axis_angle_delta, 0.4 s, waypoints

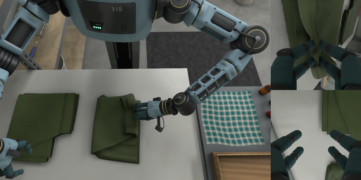R 618 -253 151, 18 0 -98, -98 -2 -19, 50, tips 18 -33 131, 19 33 131, -19 33 131, -19 -33 131. L 384 127 56, 6 -78 -62, 6 -61 79, 0, tips 18 10 129, 19 -6 129, -19 -8 129, -19 10 131. Base. Camera 598 148 790, -41 -5 -91, -10 99 0

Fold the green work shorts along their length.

right position: 0.0 0.0 0.0; rotation: -0.13 -0.99 0.02 0.7; gripper: 5.0; thumb: 0.0 0.0 0.0; index: 0.0 -0.1 0.0; middle: 0.0 0.0 0.0; ring: 0.0 0.0 0.1
left position: -0.6 1.3 -0.3; rotation: 1.00 -0.02 -0.03 0.9; gripper: 0.0; thumb: 0.0 -2.5 -1.4; index: 0.0 3.6 -2.9; middle: 0.0 3.6 -2.7; ring: 0.0 -3.9 -3.1
base: 0.0 0.0 0.0
